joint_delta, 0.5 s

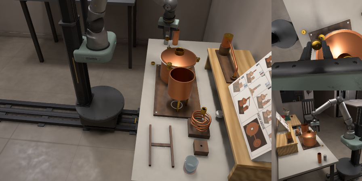R joints 40 19 26 103 5 61 -95, 505 -108 938, 4 22 -98, 97 -23 -1, 26. Torso joints 402. Base. Camera 431 -1342 1596, -7 74 -67, 99 10 1

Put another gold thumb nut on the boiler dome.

R485531503466484510492494
